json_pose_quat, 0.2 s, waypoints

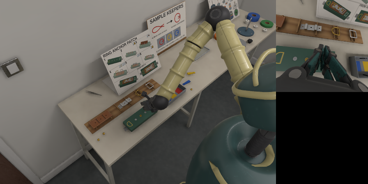R 636 -121 876, 59 -12 -80, -20 -98 0, 3. Camera 68 470 1943, 48 -45 -75, -69 -73 0
{"arm": {"position": [0.636, -0.121, 0.876], "rotation": [0.033, 0.943, -0.093, 0.317], "gripper": 0.003}}

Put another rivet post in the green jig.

{"arm": {"position": [0.635, -0.116, 0.864], "rotation": [0.031, 0.944, -0.092, 0.316], "gripper": 0.000}}
